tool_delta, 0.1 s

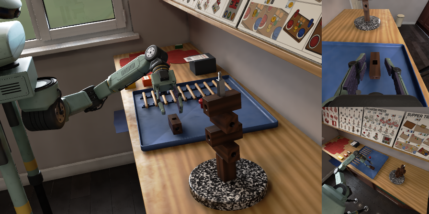R -28 486 1116, 15 56 -82, -98 0 -18, 50. Base. Camera 564, -5 39 92, 99 13 0

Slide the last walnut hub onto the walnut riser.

R491500514500500500500 B500500500
